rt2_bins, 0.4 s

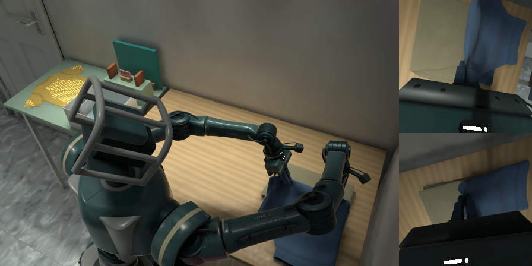R 569 -388 932, 1 -22 -97, -97 -25 5, 7. L 520 -219 937, 10 -43 -90, -97 -25 1, 6. Base. Camera -228 -596 1958, 49 53 -69, 69 -72 -6

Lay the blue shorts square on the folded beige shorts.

0 154 136 118 135 107 131 240 154 135 117 129 102 134 255 128 128 128
